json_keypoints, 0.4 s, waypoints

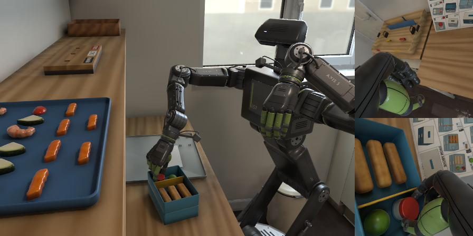R 580 11 88, 8 -15 -98, 82 58 -2, 24, tips 15 21 124, 15 74 125, 7 45 64, -10 42 57, -22 42 51. L 372 335 373, -1 0 -100, -90 -43 1, 18, tips 15 -30 125, 21 -63 125, 5 -63 125, -12 -63 122, -27 -66 109. Base. Camera 939 895 740, -40 -82 -40, -90 44 0
{"right": {"points": [569.8, 29.3, 206.2, 561.9, -1.7, 88.5, 597.6, 23.4, 87.6], "thumb": [14.9, 20.5, 124.2], "index": [15.0, 73.5, 125.3], "middle": [6.7, 44.8, 64.0], "ring": [-10.0, 42.5, 56.8], "little": [-21.9, 41.7, 51.5]}, "left": {"points": [373.2, 334.5, 492.7, 354.8, 326.6, 372.8, 389.5, 343.0, 372.6], "thumb": [14.9, -30.0, 124.7], "index": [20.8, -63.4, 125.4], "middle": [4.5, -63.4, 124.8], "ring": [-12.3, -63.3, 121.6], "little": [-27.3, -65.6, 108.9]}, "base": [0.0, 0.0, 0.000]}

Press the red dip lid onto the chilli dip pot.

{"right": {"points": [570.0, 29.2, 205.7, 560.3, -3.1, 88.0, 599.8, 24.6, 87.0], "thumb": [14.9, 17.1, 124.3], "index": [14.8, 76.8, 125.2], "middle": [6.7, 44.1, 68.6], "ring": [-9.9, 41.4, 59.6], "little": [-21.3, 40.2, 54.1]}, "left": {"points": [373.3, 334.5, 492.6, 355.0, 326.7, 372.7, 389.6, 343.2, 372.5], "thumb": [14.8, -30.1, 124.7], "ring": [-12.2, -63.5, 121.7], "little": [-27.3, -65.7, 108.9]}}
